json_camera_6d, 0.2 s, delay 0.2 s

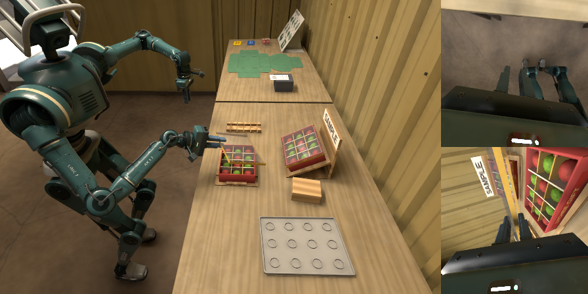R 6 -18 993, 92 5 39, -26 81 52, 17. L -168 -241 1287, 3 79 62, -25 60 -76, 20. Base. Camera 746, -4 -78 -62
{"right": {"position": [0.006, -0.018, 0.993], "rotation": [0.289, 0.577, -0.764, -0.263, 0.815, 0.516], "gripper": 0.017}, "left": {"position": [-0.168, -0.241, 1.287], "rotation": [0.968, 0.129, -0.215, -0.249, 0.605, -0.757], "gripper": 0.020}, "base": [0.000, 0.000, 0.000]}

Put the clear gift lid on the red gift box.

{"right": {"position": [0.012, -0.029, 1.034], "rotation": [-0.010, 0.599, -0.801, -0.239, 0.776, 0.583], "gripper": 0.010}, "left": {"position": [-0.168, -0.241, 1.287], "rotation": [0.968, 0.129, -0.215, -0.249, 0.604, -0.757], "gripper": 0.020}, "base": [0.000, 0.000, 0.000]}
